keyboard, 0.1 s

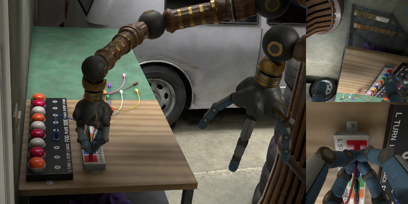R -129 811 1367, 0 100 0, -84 0 55, 1, tips 0 -10 178, 11 -1 177, 0 10 177, -10 0 178. L 287 563 1050, -9 98 19, -35 15 -93, 195, tips 0 110 179, 110 0 179, 0 -110 179, -110 0 179. Base. Camera 885, 4 42 91, 100 -10 0

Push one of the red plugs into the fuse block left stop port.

R> r3 thumb 0 -6 1 index 6 0 2 middle 0 6 1 ring -7 0 2
